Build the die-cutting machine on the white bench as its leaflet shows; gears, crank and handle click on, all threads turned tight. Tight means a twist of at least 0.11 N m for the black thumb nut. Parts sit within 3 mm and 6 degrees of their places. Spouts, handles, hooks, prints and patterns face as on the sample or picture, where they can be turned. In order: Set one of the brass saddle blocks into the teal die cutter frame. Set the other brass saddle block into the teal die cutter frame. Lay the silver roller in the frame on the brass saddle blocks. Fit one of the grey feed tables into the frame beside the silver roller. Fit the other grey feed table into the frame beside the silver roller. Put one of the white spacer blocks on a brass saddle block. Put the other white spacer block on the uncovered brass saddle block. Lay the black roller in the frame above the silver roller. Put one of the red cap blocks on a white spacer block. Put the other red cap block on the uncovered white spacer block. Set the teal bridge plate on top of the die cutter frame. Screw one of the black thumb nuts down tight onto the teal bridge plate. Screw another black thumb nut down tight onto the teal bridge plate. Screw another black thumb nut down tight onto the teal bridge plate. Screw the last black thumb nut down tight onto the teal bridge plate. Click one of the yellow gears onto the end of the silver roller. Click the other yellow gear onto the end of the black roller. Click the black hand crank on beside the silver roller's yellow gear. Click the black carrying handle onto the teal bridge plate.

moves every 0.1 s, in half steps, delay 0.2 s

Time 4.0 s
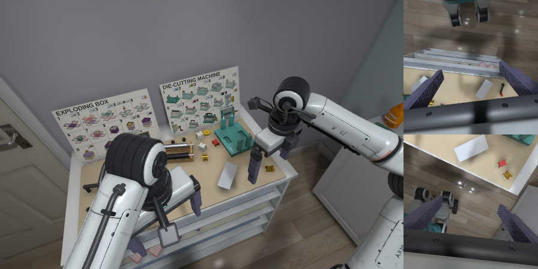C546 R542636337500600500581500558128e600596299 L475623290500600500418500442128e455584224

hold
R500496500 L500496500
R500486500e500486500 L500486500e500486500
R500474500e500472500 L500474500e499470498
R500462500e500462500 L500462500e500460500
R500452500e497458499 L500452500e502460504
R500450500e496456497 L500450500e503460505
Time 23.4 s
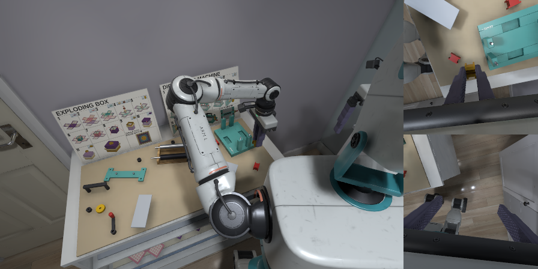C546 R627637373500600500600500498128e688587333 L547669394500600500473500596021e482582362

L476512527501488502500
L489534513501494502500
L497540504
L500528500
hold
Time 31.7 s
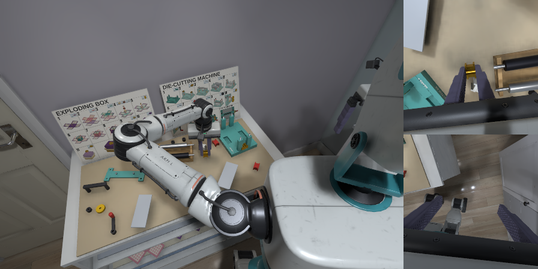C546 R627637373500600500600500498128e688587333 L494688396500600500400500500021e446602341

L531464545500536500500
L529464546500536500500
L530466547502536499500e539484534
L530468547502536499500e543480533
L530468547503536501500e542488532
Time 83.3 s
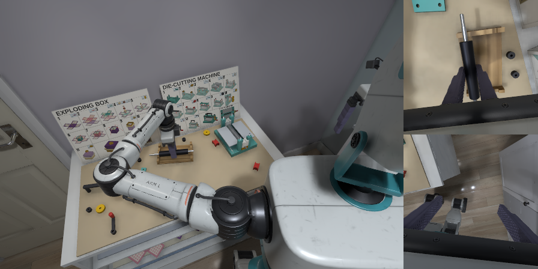C546 R627637373500600500600500498128e688587333 L457686395500600500489500599026e435616323

L501498502500402500500
L500498500500402500500
L503494501500408500500e498494501
L514480504500434500500
L529464512500462500500
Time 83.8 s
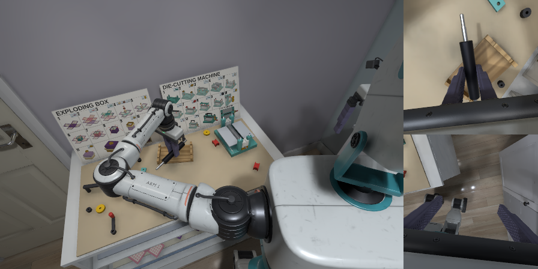C546 R627637374500600500600500498128e688587333 L457685395500600500415500553026e435616323

L550458521500470500500
L568460524500468500500
L577464529500466500500
L581468531499464498500e531486556
L582474530499462498500e535482556
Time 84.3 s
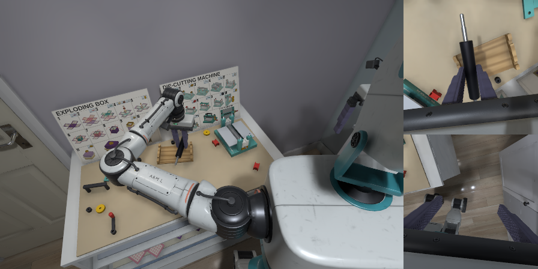C546 R627637373500600500600500498128e688587333 L470676399500600500401500517026e438614329

Re499502498 L581476531500464500500
L581478531500464500500e542490557
L583478532502464499500
L582486530502464499500
L584484534502466499500
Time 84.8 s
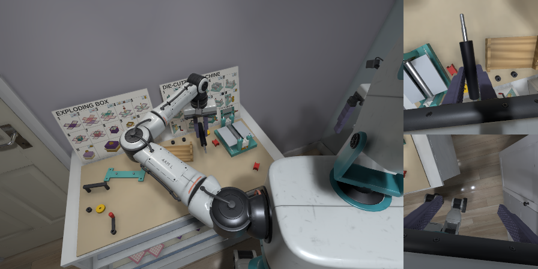C546 R627637373500600500600500498128e687587333 L492670408500600500402500482026e448610345

L589486534500474500500
L592490534500484500500
L594496535
L592502534502498499500e573492542
L570514528
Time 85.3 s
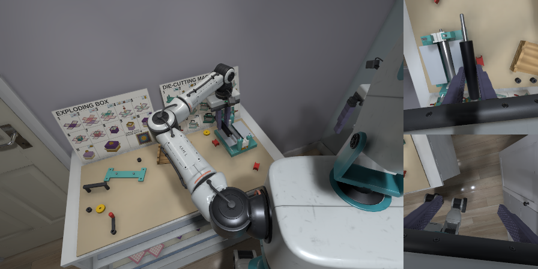C546 R627637374500600500600500498128e687587333 L517667417500600500409500459026e465609360

L544520517
L520516507
hold
hold
hold
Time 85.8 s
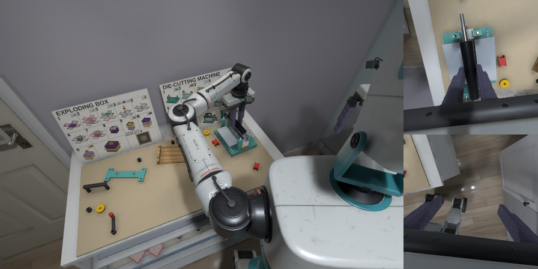C546 R627637374500600500600500498128e688587333 L531671422500600500409500459026e478609368

L497516499
L497534499
L497536499
L499524498
L499518498
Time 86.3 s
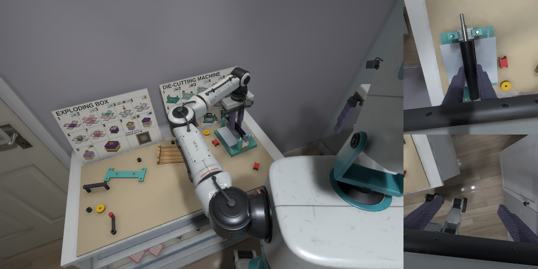C546 R627637374500600500600500498128e688587333 L530676422500600500409500459026e478611367

L500516500
L500508500
hold
hold
L500500500500500500515
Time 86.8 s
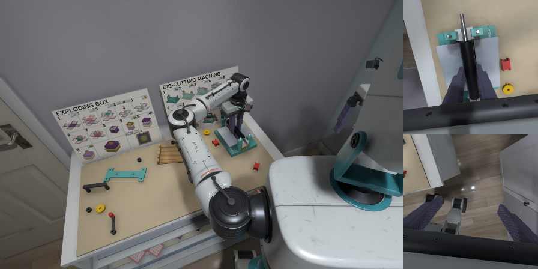C546 R627637374500600500600500498128e688587333 L530681422500600500409501459026e477614367

hold
hold
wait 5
L499502498
hold
hold
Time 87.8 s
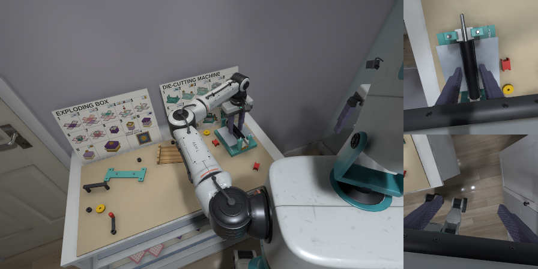C546 R627637373500600500600500498128e688587333 L530681422500600501409501459041e477614367

hold
L500478500
L500458500
L500452500
L500460500498506501500
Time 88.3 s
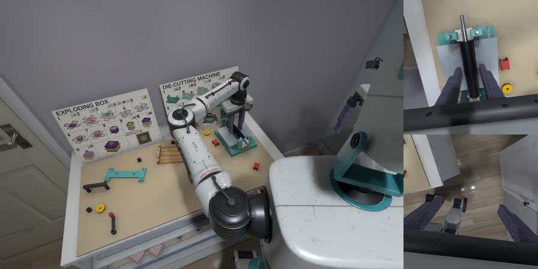C546 R627637374500600500600500498128e688587333 L530678422500600501409501459041e477614367

L500476500499536503500e504480500
L503492501500570500500
L500500500500586500500
L500500500500588500500
L500500500500588500500
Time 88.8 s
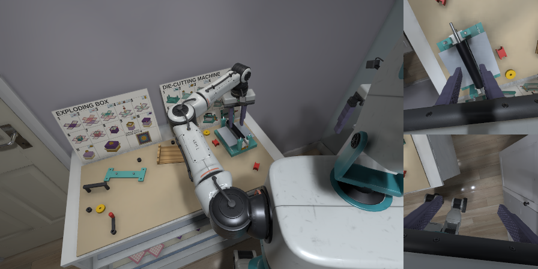C546 R627637373500600500600500498128e688587333 L530671422500600500400500493041e478609367

L497500499500584500512e496496497
L481500494500562500500
L460502490500538500500
L441514484500532500500
L429528482500536500500
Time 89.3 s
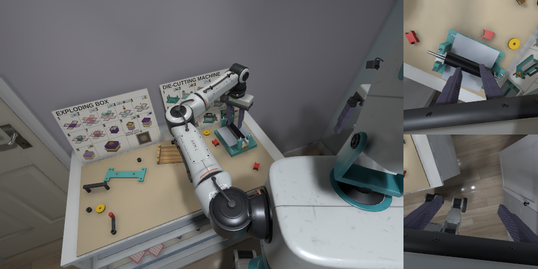C546 R627637373500600500600500498128e688587333 L527671421500600500419500559041e477609367

L427538483500538500500
L434540483500536500500
L449538487500530500500
L466532491500522500500
L484520495499512503500
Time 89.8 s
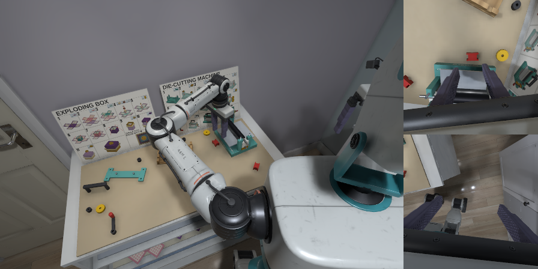C546 R627637373500600500600500498128e688587333 L509679417501600500443500582053e462614359

hold
hold
L500500500500500500500
hold
L500504500
L501518502
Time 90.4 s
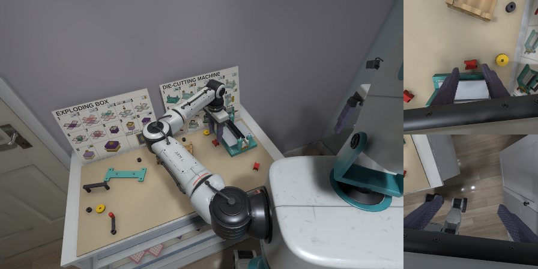C546 R627637373500600500600500498128e688587333 L506683416500600500450500587053e460616357

L499534503499502498500
L499544503e499510498
L500544500
L502534499
L500524500
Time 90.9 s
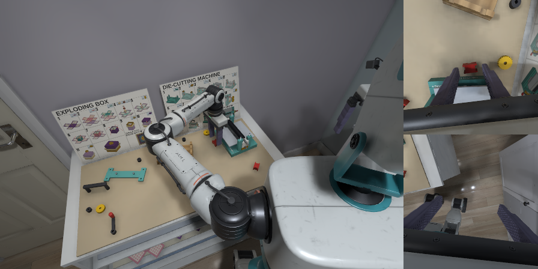C546 R627637373500600500600500498128e688587333 L506691416501600499451501587053e460618357

hold
L500502500
L500500500503500501460
L500500500502500499460
L500500500500500500460
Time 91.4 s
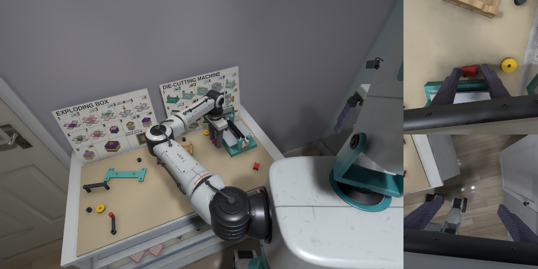C546 R627637373500600500600500498128e687587333 L506695416501600500451500587053e460620357

L500500500500500500460
L500500500500500500490
L500500500500500500490
L500500500500500500490
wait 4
L500482500
L497468499
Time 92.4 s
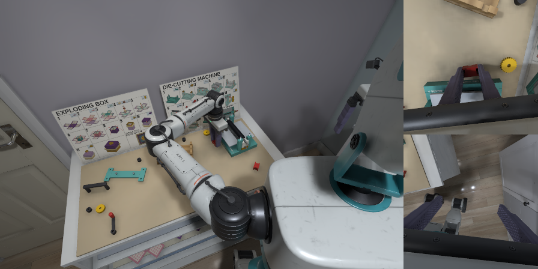C546 R627637373500600500600500498128e687587333 L506695416501600500451500587033e460620357

L485472494
L471488488
L468504488499498498500
L474514489
L485512494
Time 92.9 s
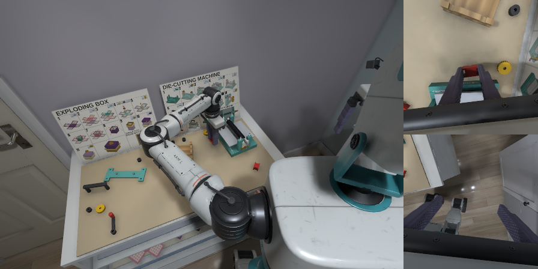C546 R627637373500600500600500498128e688587333 L502690415501600501451500587033e457618354

hold
hold
L500506500501500502500
L498512501
L500516500
L500514500
